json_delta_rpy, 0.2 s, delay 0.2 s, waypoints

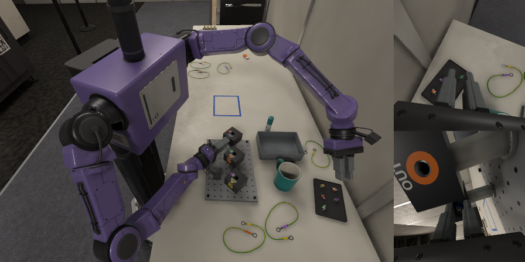R 315 120 82, 37 93 0, -13 5 -99, 17. L 726 82 168, 38 -52 -76, -81 -58 -1, 17. Base. Camera 476 -423 756, -33 60 -73, 89 45 -3

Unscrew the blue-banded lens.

{"right": {"position": {"x": -0.1, "y": -0.1, "z": 0.1}, "rotation": {"roll": -0.2, "pitch": -0.4, "yaw": 0.0}, "grip": 0.09}, "left": {"rotation": {"roll": 0.0, "pitch": 0.0, "yaw": -0.4}}}
